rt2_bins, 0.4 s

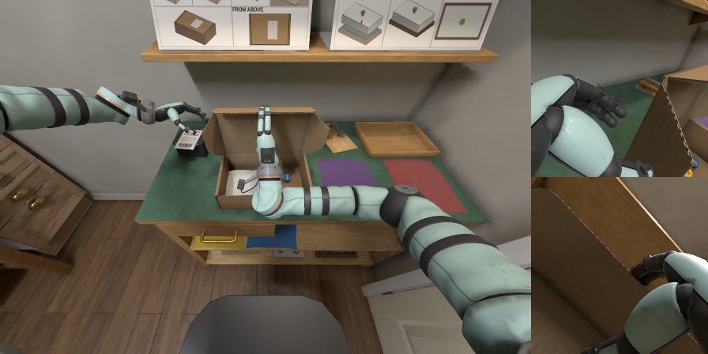R 556 6 248, 100 3 1, -1 0 100, 76, tips 13 1 105, 15 90 100, 3 90 101. L 599 197 219, -32 -80 -50, -93 37 0, 50, tips 12 -8 104, 18 -71 105, 3 -70 105. Base. Head 0 43. Camera 155 1 537, 62 0 -79, 0 -100 0

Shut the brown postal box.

0 128 128 128 128 128 128 57 128 128 128 129 121 131 129 118 131 128 128 128 128 128 128 97 128 128 128 128 128 128 128 128 128 128 128 128 128 128
